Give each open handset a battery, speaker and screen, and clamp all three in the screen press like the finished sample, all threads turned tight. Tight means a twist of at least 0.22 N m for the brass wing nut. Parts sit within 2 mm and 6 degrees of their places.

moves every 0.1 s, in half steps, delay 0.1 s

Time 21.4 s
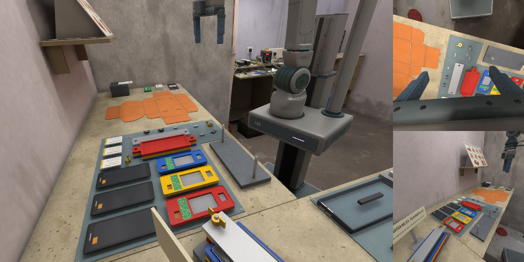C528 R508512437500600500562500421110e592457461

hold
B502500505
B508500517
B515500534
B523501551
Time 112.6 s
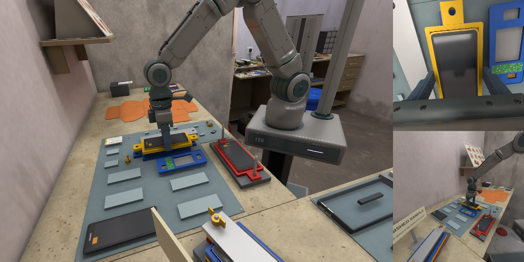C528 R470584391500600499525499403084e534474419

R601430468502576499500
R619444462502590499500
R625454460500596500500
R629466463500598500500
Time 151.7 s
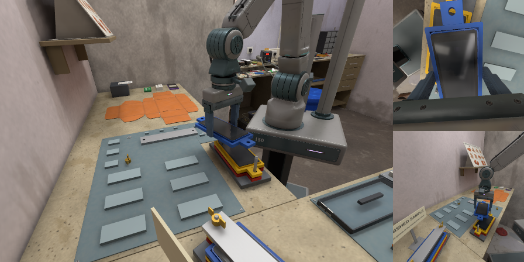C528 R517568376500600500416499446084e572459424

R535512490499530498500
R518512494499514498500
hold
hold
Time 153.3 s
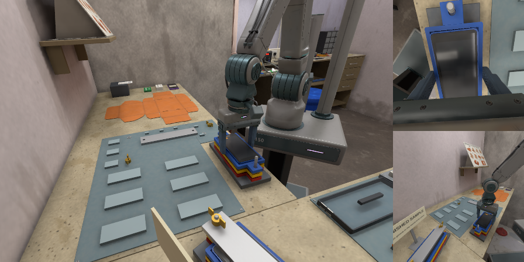C528 R526583373500600499405500468084e568460417

hold
R500498500502500499510
hold
R500500500500500500500
hold
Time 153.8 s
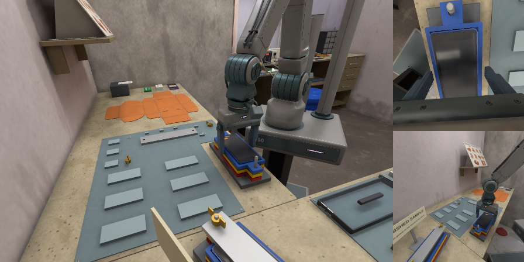C528 R526582373500600500405500468094e568460417

hold
hold
R500488500
R497474502500498500500
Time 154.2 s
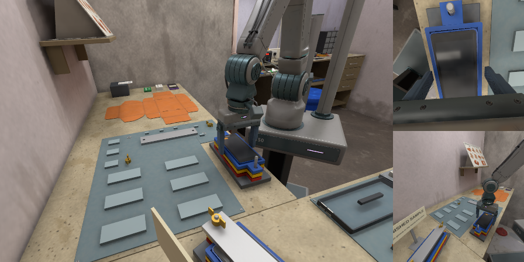C528 R526582373500600500405500468094e568460417

R485452511500488500500
R468438524500476500500
R436438545500452500500
R407454563500430500500
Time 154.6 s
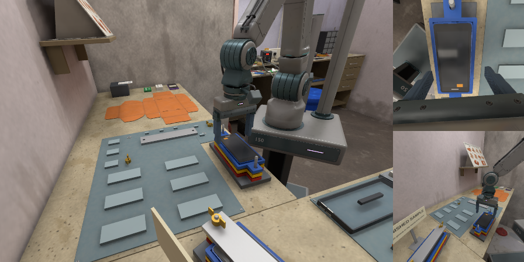C528 R522572376500600499409500458094e572459422

R391478575500418500500
R386496578500414500500
R388512580500412500500
R386524578501412502500
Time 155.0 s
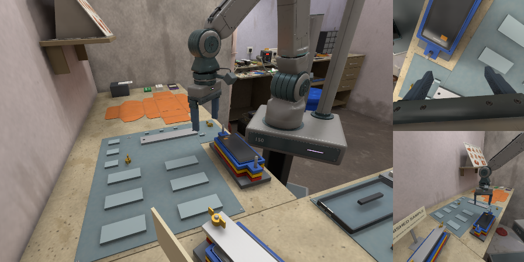C528 R500568391500600499446499416094e566459424

R390534576501414502500e414526501
R394542573501416502500
R405550567500426500500
R421554555500438500500
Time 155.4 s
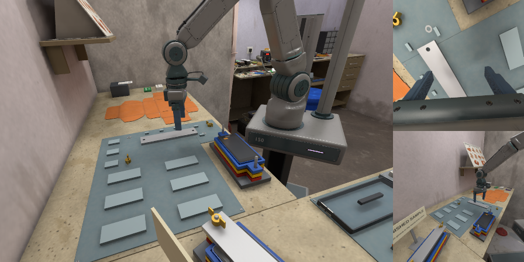C528 R478576406500600500502500400094e550465424

R444550539500454503500
R463544524500470503500
R483532510501484502500
R492522503
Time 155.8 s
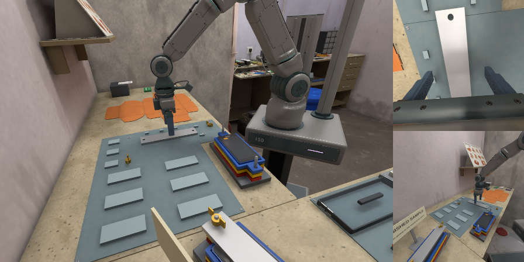C528 R468585414500600499530499405094e536471427

R498510501
hold
R500500500
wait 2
R502508499500500500470
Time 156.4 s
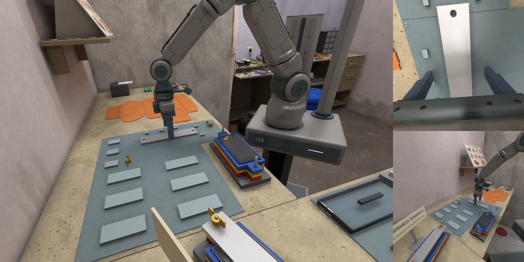C528 R467587414500600500532500405094e534473426

R502516499
R502522499
R500520500
R500516500
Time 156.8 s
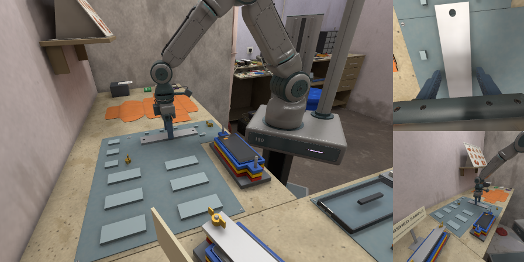C528 R467590414500600500532500405064e533473426

R500512500
hold
R500502500
hold
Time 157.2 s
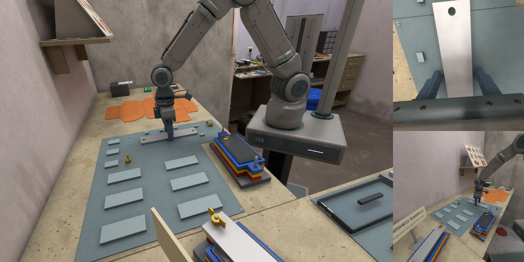C528 R467593414500600500532500405064e531474426

hold
R500500500497500500466
hold
R500500500500500500500
hold
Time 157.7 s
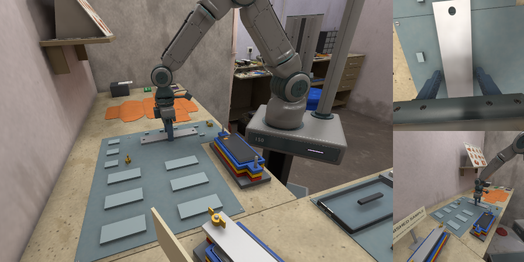C528 R467593414500600499532499405064e531475426

hold
hold
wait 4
R501490502
R504476499500498500500
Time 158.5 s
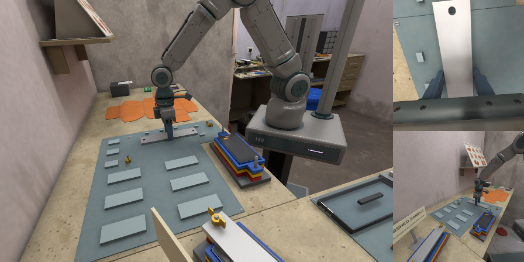C528 R467593414500600500532500405050e531475426

R516452488500488500500
R534434475500474500500
R561424458500454500500
R582426442500438500500
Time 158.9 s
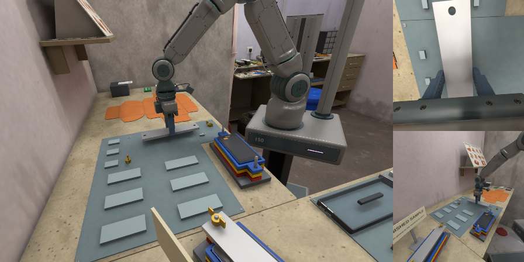C528 R470585412500600500539500408050e537470427

R596436432500426500500
R602446430500422500500
R606458427500418500500
R607466426500418500500
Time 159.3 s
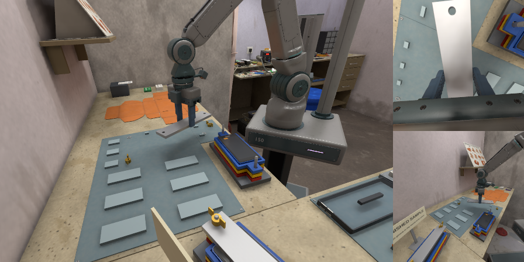C528 R488572399499600500578500437050e555462428

R608474423502416499500
R607480426502418499500
R598490431499424498500
R585498440499434498500
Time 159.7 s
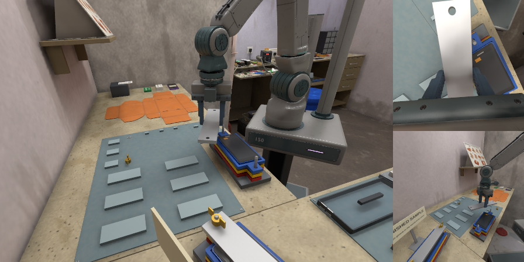C528 R510566384499600500600501490050e568458428

R566508454499450498500
R548516467500464500500
R527518483500480500500
R511514492500490500500
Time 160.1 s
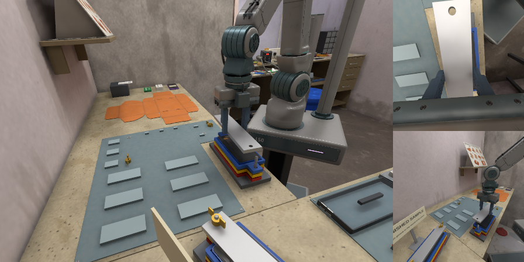C528 R524568374500600500596500528050e573458427

R502508496
hold
hold
hold
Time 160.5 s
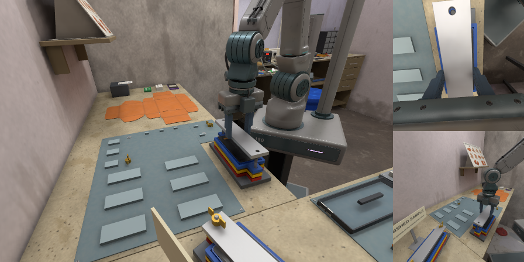C528 R526570373500600500595500532050e571458426

R501506502
R501516502
R500524500
R499524498
R500526500
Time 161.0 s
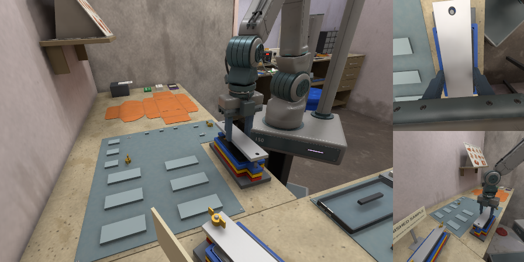C528 R526573373500600500595500532050e570458425

R500524500
R501518502
R500510500
hold
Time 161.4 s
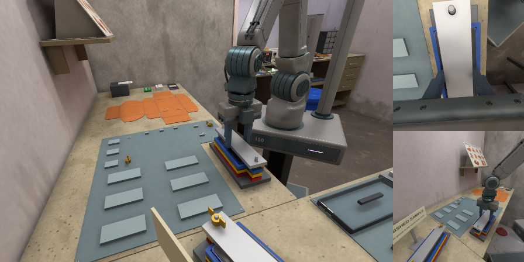C528 R526578373500600500595500532050e566459423

hold
hold
R500500500500500500510
hold
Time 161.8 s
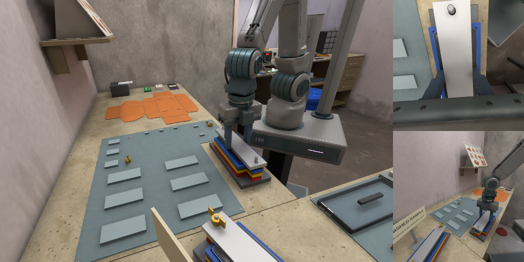C528 R526579373500600500595500532050e566460423

hold
hold
hold
hold
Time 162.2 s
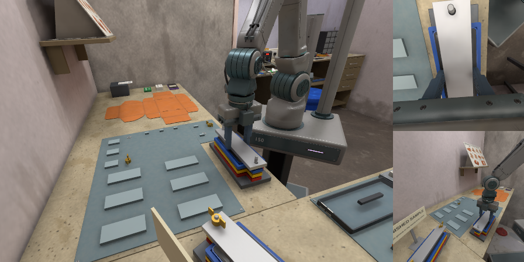C528 R526579373500600500595500532052e566460423

hold
hold
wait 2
R500488500
R498474504
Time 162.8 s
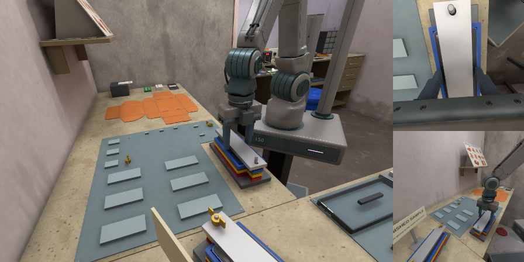C528 R526579373500600500595500532060e566460423

R492452516500502500500
R482438536500506500500
R462442570500512500500
R446458602500518500500
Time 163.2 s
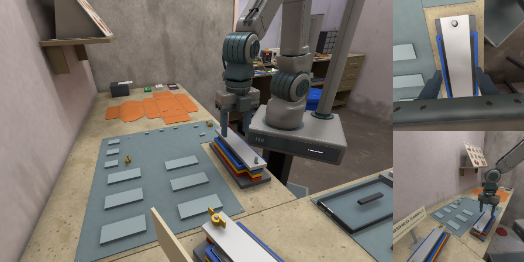C528 R523569377500600500596500530060e572458427

R436486619500520500500
R436510622500520500500
R438538618502518499500
R442558610502518499500
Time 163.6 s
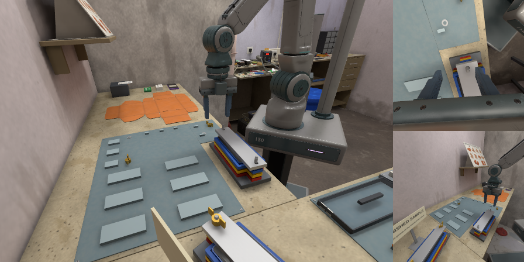C528 R511567401500600499599501516060e576457433

R453574589500514500500
R466580565501510502500
R481574539501506502500e432518503
R489560518
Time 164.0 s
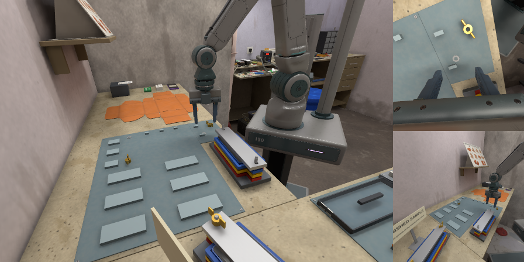C528 R502582418500600500600500507060e564459433

R496540508500502500500
R498526501
R500512500
hold
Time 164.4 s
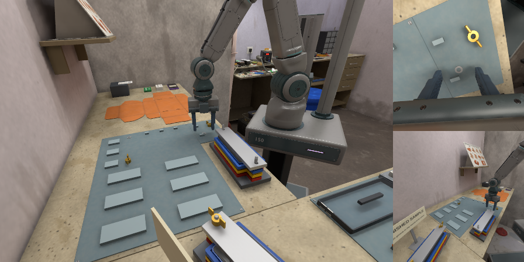C528 R501589419500600500600500506060e555462433

hold
R500510500501500502468
R502522499
R502524499
R500514500
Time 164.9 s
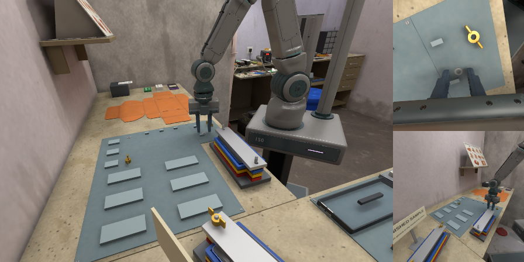C528 R502592419500600500600500506028e553462433

R498506501
hold
hold
R500502500500500500485
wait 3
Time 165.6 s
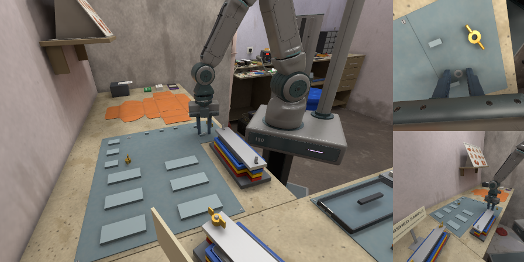C528 R502593419500600500600500506028e551463433

hold
hold
hold
hold
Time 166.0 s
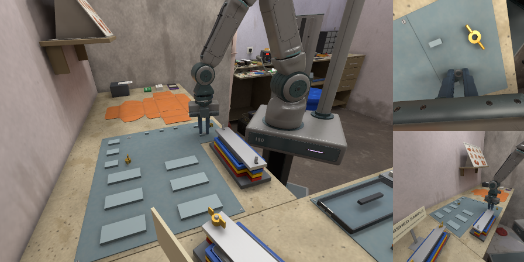C528 R502593419500600500600500506015e551463433

R496492498
R491478494
R477454482
R471434467500498500500
R472416439500496500500
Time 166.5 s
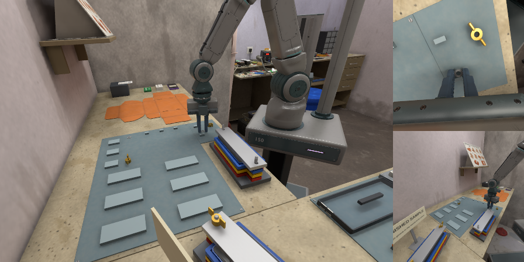C528 R500589418500600500600500506015e554462433

R485408412500494500500
R505414392500494500500
R522426385500492500500
R538438380500492500500
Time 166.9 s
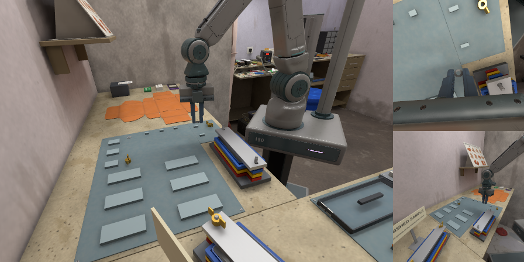C528 R496572402500600500600500510015e561460430

R550448376500490500500
R560462376500490500500
R570472379499490498500
R579486385499492498500
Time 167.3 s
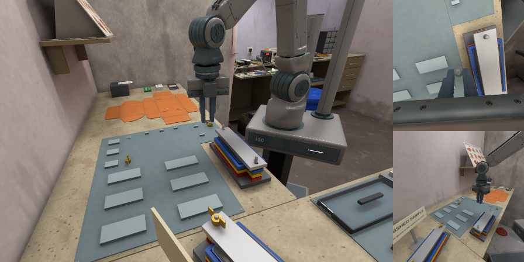C528 R506561377499600501599501516015e565459426

R586498390500492500500
R586516407500492500500
R581528431499494498500
R566536461497496500500
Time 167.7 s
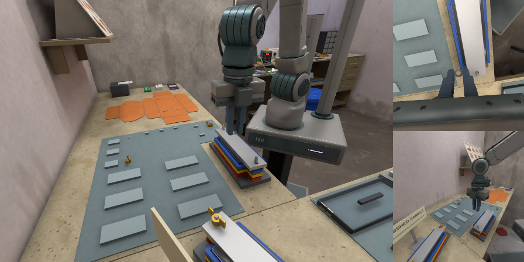C528 R522560355500600501598500522015e566460420

R549536482
R529528496
R516518501
R507508502
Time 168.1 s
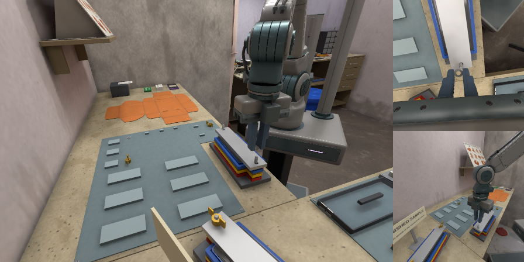C528 R533567349500600500597500524015e566461417

hold
hold
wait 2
R499508498
R499516498
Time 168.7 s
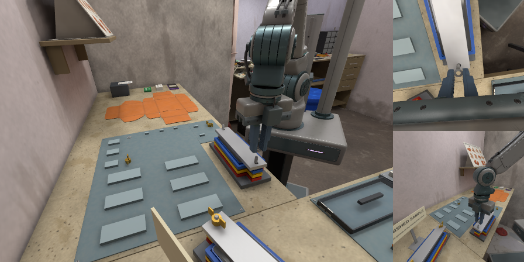C528 R534568350500600500597500524015e566461417

R499522498
R500520500
R500518500
R500516500
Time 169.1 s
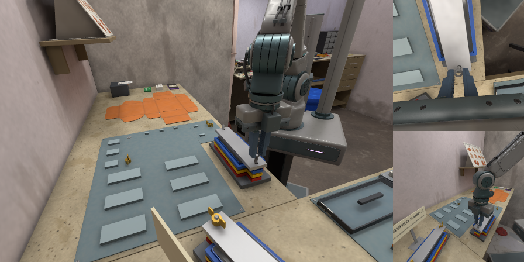C528 R534572349500600500597500524015e564462415

hold
hold
hold
R500510500
R500518500
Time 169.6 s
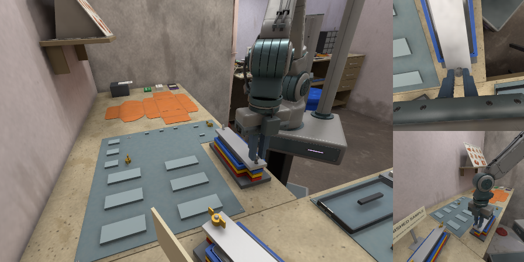C528 R534573349500600500597500524015e563462414

R501518502
R500512500
hold
hold
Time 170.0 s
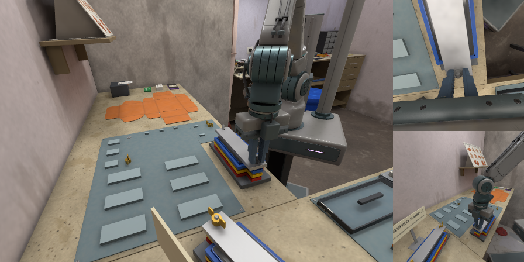C528 R534576350500600500597500524015e562463413

hold
R500498500500500500507
hold
hold
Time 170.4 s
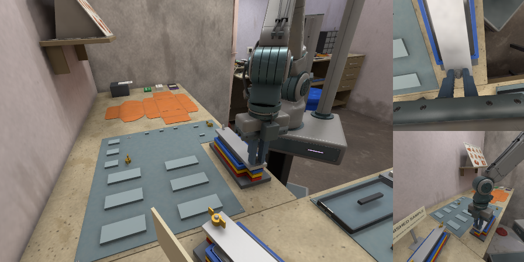C528 R534577349500600500597500524021e562463413

hold
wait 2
R501484502
R495468504
R473460517500498500500
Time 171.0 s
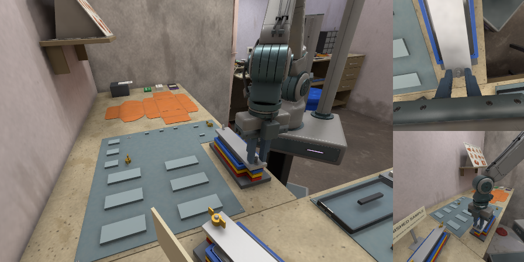C528 R534575349500600500597500524022e562463413

R442470535
R407482556
R386490568500498500500
R377498576500496500500e457508522
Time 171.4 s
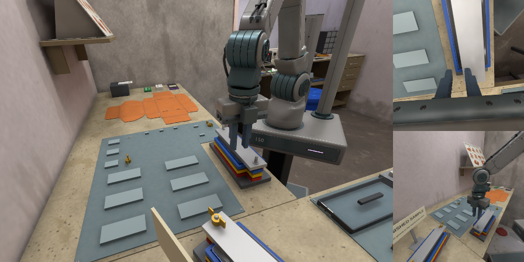C528 R520569357500600500597500525022e563461418

R375502577
R374506575500498500500
R376508574501498502500
R376512574501496502500
